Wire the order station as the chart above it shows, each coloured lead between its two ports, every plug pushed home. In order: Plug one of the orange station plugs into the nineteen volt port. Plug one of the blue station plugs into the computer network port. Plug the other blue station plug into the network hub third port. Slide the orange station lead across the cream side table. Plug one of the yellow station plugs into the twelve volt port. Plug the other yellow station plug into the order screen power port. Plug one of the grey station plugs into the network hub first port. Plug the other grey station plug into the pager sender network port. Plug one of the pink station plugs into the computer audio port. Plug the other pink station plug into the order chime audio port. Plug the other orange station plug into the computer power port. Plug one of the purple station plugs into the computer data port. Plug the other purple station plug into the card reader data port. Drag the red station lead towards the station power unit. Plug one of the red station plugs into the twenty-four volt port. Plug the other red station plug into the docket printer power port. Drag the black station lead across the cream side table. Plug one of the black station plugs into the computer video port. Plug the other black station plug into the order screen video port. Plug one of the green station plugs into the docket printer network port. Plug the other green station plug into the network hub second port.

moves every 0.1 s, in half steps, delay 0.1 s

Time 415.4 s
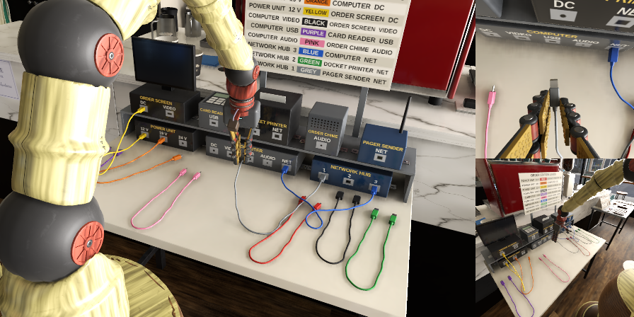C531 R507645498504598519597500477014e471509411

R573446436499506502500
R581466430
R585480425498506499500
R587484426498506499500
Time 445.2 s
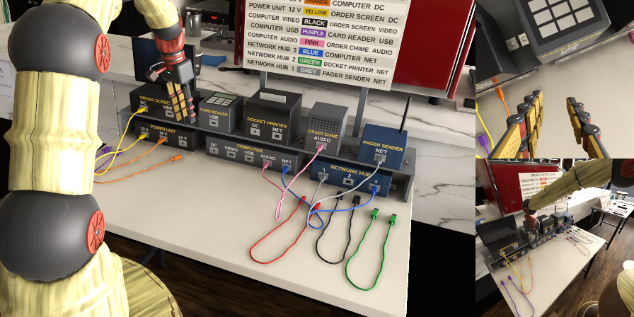C531 R461630529513598514573500432036e447514425

R454582511502510501500
R479594503
R494586501502504501500
R503564497502504501500
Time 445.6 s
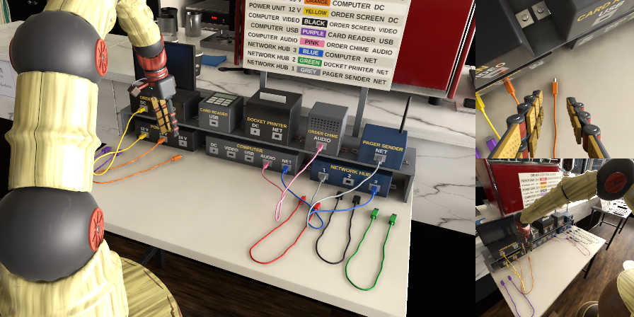C531 R450646532514598512568499427036e442523432

R504540495
R501516496
Re500510518
R500496497
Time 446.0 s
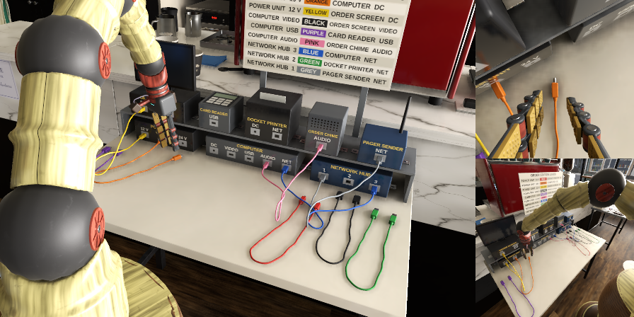C531 R450656532514598512567500426036e442528435

hold
hold
R503510500500500500482
R506526502
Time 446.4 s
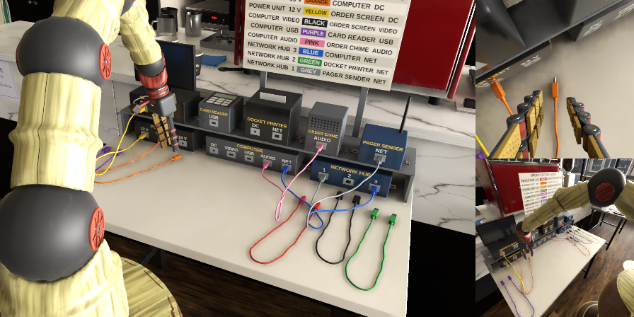C531 R450657532513598512567500426036e442528436

R506542502
R506544502
R503536500
R501522498
